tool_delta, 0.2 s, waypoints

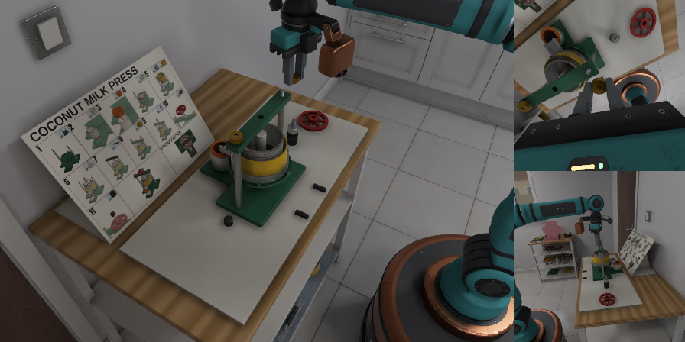R 83 503 782, 1 100 0, 74 0 68, 25. Camera 792, 0 72 69, 100 0 0

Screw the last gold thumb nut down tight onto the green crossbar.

R516480510500501473475
